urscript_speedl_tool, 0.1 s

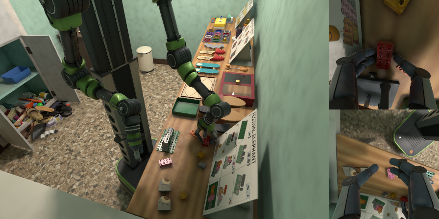R -173 726 522, 0 100 0, -13 0 99, 24, tips 0 -21 145, 12 20 146, -12 20 147. L 165 850 691, 8 100 -3, -95 8 30, 42, tips 0 30 146, 12 -29 147, -12 -29 147. Base. Camera 869, -5 66 75, 100 8 0

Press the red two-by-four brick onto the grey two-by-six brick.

speedl(in_tool([0.000, 0.000, 0.000, 0.00, 0.00, 0.00]), a=5) # right
rq_move(205) # right
set_thumb([0.000, 0.000, 0.000]) # right
set_index([0.000, 0.000, 0.000]) # right
set_middle([0.000, 0.000, 0.000]) # right
speedl(in_tool([0.000, 0.000, 0.000, 0.00, 0.00, 0.00]), a=5) # left
rq_move(189) # left
set_thumb([0.000, 0.000, 0.000]) # left
set_index([0.000, 0.000, 0.000]) # left
set_middle([0.000, 0.000, 0.000]) # left
set_base([0.000, 0.000, 0.00])
